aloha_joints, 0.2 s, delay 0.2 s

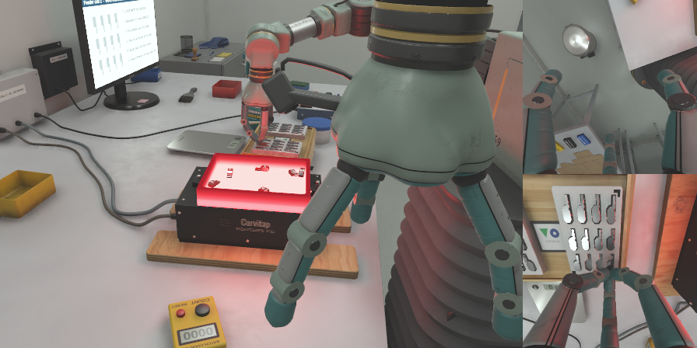R joints 111 53 -123 88 -103 88 132, 528 -386 123, 2 0 -100, 62 78 2, 0, tips 0 -9 146, 7 5 147, -6 3 147. L joints 136 65 -110 105 -117 135 -101, 399 389 326, 0 0 -100, 0 -100 0, 142, tips 0 82 147, 71 -41 147, -71 -41 147. Torso joints 310. Base. Camera 477 626 517, 4 -89 -45, -100 -5 2
[2.365, 1.136, -1.921, 1.826, -2.037, 2.352, -1.755, 1.00, 0.000, 0.082, 0.147, 0.071, -0.041, 0.147, -0.071, -0.041, 0.147, 1.937, 0.932, -2.138, 1.539, -1.800, 1.537, 2.310, 0.00, 0.000, -0.009, 0.146, 0.007, 0.005, 0.147, -0.006, 0.003, 0.147, 0.310, 0.000, 0.000, 0.000]

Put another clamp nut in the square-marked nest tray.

[2.365, 1.135, -1.921, 1.826, -2.037, 2.352, -1.755, 1.00, 0.000, 0.082, 0.147, 0.071, -0.041, 0.147, -0.071, -0.041, 0.147, 1.920, 0.933, -2.134, 1.533, -1.793, 1.523, 2.290, 0.00, 0.000, 0.000, 0.142, -0.004, -0.002, 0.140, 0.004, -0.002, 0.141, 0.310, 0.000, 0.000, 0.000]
